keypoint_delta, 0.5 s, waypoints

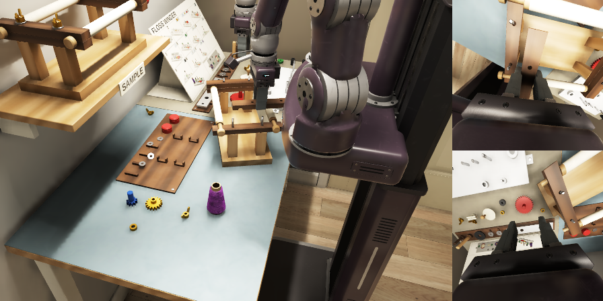R 67 500 1172, 1 100 0, -26 0 -96, 45. L 102 531 884, 0 100 0, -12 0 99, 27. Base. Camera 700, 1 63 78, 100 -1 0

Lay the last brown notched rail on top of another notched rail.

R500500499 L481501484504499473497499526 B500500500
